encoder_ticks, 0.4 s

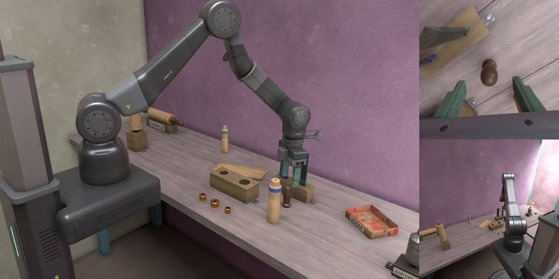R joints 28 61 72 0 47 2, 547 -327 107, 1 0 -100, -50 -86 -1, 66. Torso joints 532. Base. Camera -382 -884 676, 65 66 -38, 71 -71 -1
2362,2743,2867,2053,2579,2073,66,532,0,0,2048

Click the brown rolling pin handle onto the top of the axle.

2362,2817,2857,2054,2517,2073,59,532,0,0,2048
